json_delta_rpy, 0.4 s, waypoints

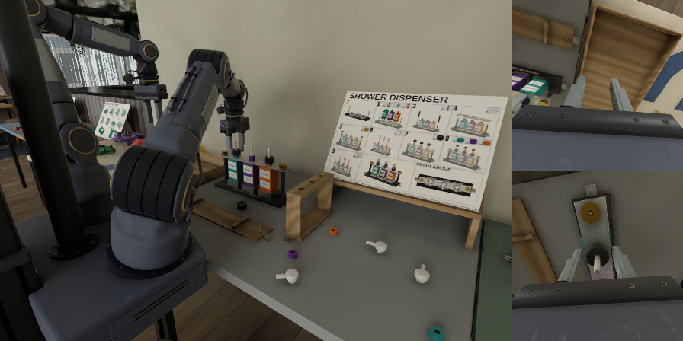R 574 100 153, 0 0 -100, 100 -7 0, 46. L 372 298 280, 0 0 -100, -19 98 0, 38. Base. Camera -163 -608 444, 72 60 -35, 63 -77 -2

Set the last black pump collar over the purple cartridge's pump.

{"right": {"position": {"x": -7.2, "y": -7.6, "z": 77.3}, "rotation": {"roll": -0.1, "pitch": 0.1, "yaw": 5.3}}, "left": {"position": {"x": -0.1, "y": -0.1, "z": 0.2}}}
